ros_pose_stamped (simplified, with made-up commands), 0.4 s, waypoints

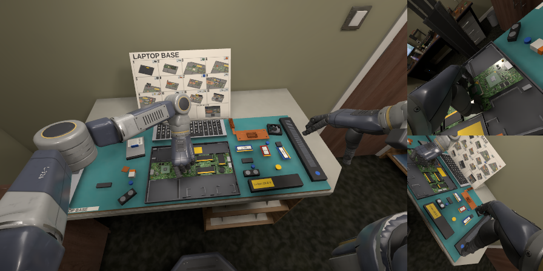R 364 -362 1059, 0 0 -100, 90 44 0, 96, tips 15 -12 123, 21 106 124, 4 106 125, -13 107 122, -28 104 102. L 438 45 869, -1 -2 -100, 100 1 -1, 18, tips 17 -24 106, 17 -70 106, 6 -45 63, -10 -42 56, -22 -41 51. Base. Camera 109 -9 1431, 65 -6 -76, -9 -100 0
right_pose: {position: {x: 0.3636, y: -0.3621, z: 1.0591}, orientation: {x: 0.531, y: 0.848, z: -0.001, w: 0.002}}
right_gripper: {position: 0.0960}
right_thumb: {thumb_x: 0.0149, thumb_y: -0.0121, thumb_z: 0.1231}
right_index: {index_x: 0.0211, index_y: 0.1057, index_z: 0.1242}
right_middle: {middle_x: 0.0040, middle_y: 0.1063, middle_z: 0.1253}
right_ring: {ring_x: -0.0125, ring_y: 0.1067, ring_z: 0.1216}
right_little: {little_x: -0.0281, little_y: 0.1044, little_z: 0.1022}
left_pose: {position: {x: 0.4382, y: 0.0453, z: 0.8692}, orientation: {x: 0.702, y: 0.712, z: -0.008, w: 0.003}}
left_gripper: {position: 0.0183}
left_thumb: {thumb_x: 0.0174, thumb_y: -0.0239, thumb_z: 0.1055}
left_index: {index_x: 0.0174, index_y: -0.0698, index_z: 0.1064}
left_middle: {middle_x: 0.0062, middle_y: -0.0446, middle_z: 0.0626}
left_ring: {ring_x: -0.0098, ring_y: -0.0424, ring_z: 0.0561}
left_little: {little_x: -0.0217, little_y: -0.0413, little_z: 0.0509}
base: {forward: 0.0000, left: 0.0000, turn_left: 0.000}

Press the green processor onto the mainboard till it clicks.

right_pose: {position: {x: 0.3647, y: -0.3621, z: 1.0590}, orientation: {x: 0.531, y: 0.848, z: -0.002, w: 0.002}}
right_thumb: {thumb_x: 0.0149, thumb_y: -0.0120, thumb_z: 0.1231}
left_pose: {position: {x: 0.4387, y: 0.0455, z: 0.8703}, orientation: {x: 0.703, y: 0.711, z: -0.007, w: 0.002}}
left_gripper: {position: 0.0210}
left_thumb: {thumb_x: 0.0174, thumb_y: -0.0219, thumb_z: 0.1058}
left_index: {index_x: 0.0175, index_y: -0.0717, index_z: 0.1069}
left_middle: {middle_x: 0.0062, middle_y: -0.0441, middle_z: 0.0628}
left_ring: {ring_x: -0.0098, ring_y: -0.0426, ring_z: 0.0558}
left_little: {little_x: -0.0214, little_y: -0.0413, little_z: 0.0509}
base: {forward: 0.0000, left: -0.0001, turn_left: 0.000}
